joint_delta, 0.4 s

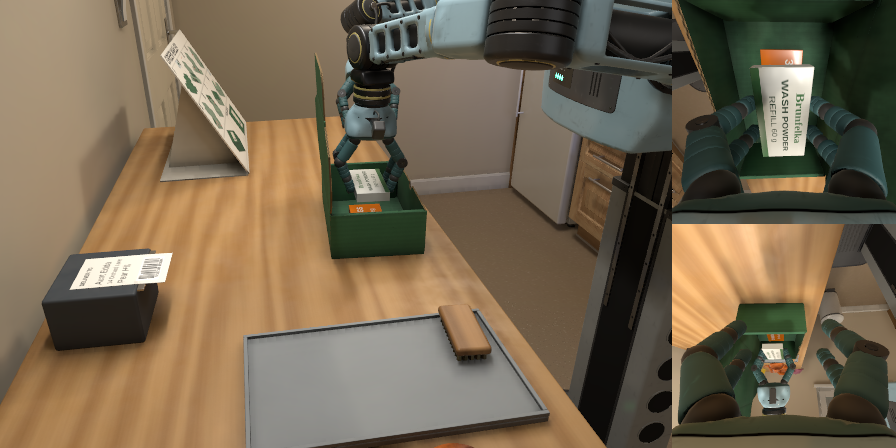R joints 103 84 -103 116 -59 70 30, 413 -248 1019, 4 57 -82, -100 8 0, 78, tips 19 -47 131, 19 47 132, -19 47 132, -19 -47 131. L joints 102 8 -106 85 -78 77 70, 461 -33 969, 4 0 -100, 100 -8 4, 49, tips 19 31 131, 19 -34 131, -19 -34 131, -19 32 131. Torso joints 711. Base. Camera 649 832 1322, -13 -89 -44, -99 16 -2

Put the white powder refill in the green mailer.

R500500500501500500500501t500500500i500500500m500500500r500500500 L454485455491462442510485t500493499i500513498m500513498r500489498 B500500500
